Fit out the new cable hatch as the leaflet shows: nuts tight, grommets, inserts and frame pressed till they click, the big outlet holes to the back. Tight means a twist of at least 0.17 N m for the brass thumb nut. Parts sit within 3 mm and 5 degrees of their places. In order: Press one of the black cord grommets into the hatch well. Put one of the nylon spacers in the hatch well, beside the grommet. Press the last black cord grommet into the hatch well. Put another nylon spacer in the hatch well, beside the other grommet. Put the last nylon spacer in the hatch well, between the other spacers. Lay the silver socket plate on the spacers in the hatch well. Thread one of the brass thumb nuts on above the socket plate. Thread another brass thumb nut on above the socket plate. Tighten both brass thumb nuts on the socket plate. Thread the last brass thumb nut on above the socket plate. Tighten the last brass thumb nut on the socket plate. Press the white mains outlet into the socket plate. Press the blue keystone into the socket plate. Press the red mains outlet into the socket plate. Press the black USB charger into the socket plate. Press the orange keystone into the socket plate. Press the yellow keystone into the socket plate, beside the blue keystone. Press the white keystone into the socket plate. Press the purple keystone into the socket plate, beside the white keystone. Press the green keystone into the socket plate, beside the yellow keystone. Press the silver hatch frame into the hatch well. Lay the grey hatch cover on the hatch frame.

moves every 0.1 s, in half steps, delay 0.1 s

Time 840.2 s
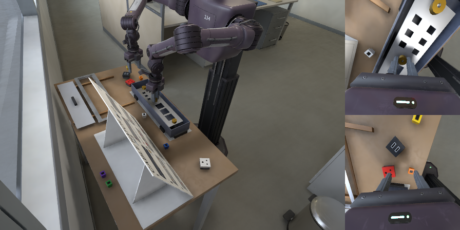C542 R454686549499600500568500573062e471589615 L490694487500600500561500579022e522580436

L502504499500614500500e492462533
L502504499500614500500e493476527
L502504499500616500500e496490516
L502504499500616500500e496500509
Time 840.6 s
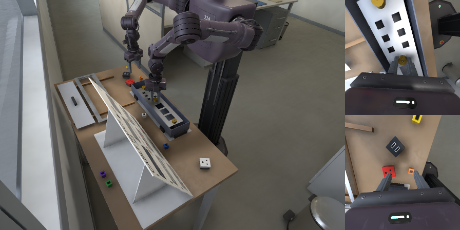C542 R454686549499600500568500573062e471589615 L490694487500600500600500504022e521573441

L502504499500616500500
L502504499500606500500
L502504499500566500500
L502504499500524500500
